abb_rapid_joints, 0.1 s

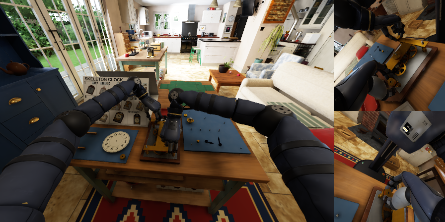R joints 92 14 -93 79 129 -97 -104, 438 -7 84, 0 1 -100, -99 17 0, 16, tips 17 32 124, 23 62 125, 6 63 125, -10 42 56, -22 42 51. L joints 84 22 -75 50 115 -91 -82, 614 114 85, 0 0 -100, 37 93 0, 29, tips 15 -25 125, 24 -68 125, 6 -69 125, -10 -40 66, -21 -39 59. Torso joints 573. Base. Camera 137 5 507, 80 5 -60, 6 -100 0
T_ROB_R: MoveAbsJ [92.1,13.6,-93.4,78.8,128.6,-96.8,-103.8], vmax, fine, tool0;
T_ROB_R: g_MoveTo 15.7;
T_ROB_R: Set_thumb [16.9,31.8,123.9];
T_ROB_R: Set_index [23.4,62.0,124.9];
T_ROB_R: Set_middle [6.1,63.0,125.3];
T_ROB_R: Set_ring [-10.4,42.1,56.2];
T_ROB_R: Set_little [-21.8,41.6,51.1];
T_ROB_L: MoveAbsJ [83.9,21.8,-75.2,50.1,114.7,-91.5,-82.5], vmax, fine, tool0;
T_ROB_L: g_MoveTo 28.7;
T_ROB_L: Set_thumb [14.7,-24.8,124.7];
T_ROB_L: Set_index [23.6,-68.4,125.3];
T_ROB_L: Set_middle [6.4,-68.6,125.5];
T_ROB_L: Set_ring [-10.0,-40.2,66.1];
T_ROB_L: Set_little [-21.2,-39.5,59.2];
Set_torso [573.4];
Set_base [0.0,0.0,0.0];

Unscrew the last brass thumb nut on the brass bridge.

T_ROB_R: MoveAbsJ [92.0,11.5,-93.5,76.8,127.8,-99.7,-107.2], vmax, fine, tool0;
T_ROB_R: g_MoveTo 1.1;
T_ROB_R: Set_thumb [11.9,45.9,118.9];
T_ROB_R: Set_index [22.6,55.6,122.2];
T_ROB_R: Set_middle [5.5,53.4,121.0];
T_ROB_R: Set_ring [-10.6,42.3,55.9];
T_ROB_R: Set_little [-21.1,40.8,51.8];
T_ROB_L: MoveAbsJ [84.4,19.4,-75.7,45.9,114.4,-94.8,-87.6], vmax, fine, tool0;
T_ROB_L: g_MoveTo 28.3;
T_ROB_L: Set_thumb [14.8,-24.8,124.8];
T_ROB_L: Set_index [23.6,-67.6,125.3];
T_ROB_L: Set_ring [-10.1,-40.1,65.7];
T_ROB_L: Set_little [-20.9,-39.5,59.2];
Set_torso [575.1];
